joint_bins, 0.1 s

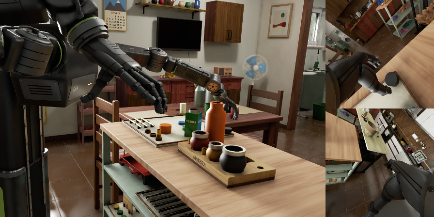R joints 67 113 -51 132 87 -66 36, 362 -420 319, 0 0 -100, 98 -18 0, 81, tips 12 -31 89, 18 110 89, 3 111 91, -11 111 87, -26 105 71. L joints 84 49 -111 46 80 -38 44, 654 514 90, 0 0 -100, -85 -53 0, 65, tips 12 -1 104, 20 -78 105, 5 -78 105, -8 -34 55, -18 -33 50. Torso joints 797. Base. Camera 479 -873 426, -11 97 -21, 99 12 4

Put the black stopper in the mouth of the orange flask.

128 128 128 128 128 128 128 255 128 128 128 128 128 128 128 128 128 128 128 128 128 128 128 128 128 128 128 128 128 128 206 128 128 128 128 128 128 128 128 128 128 128 128 128 128 128 128 128 128 128
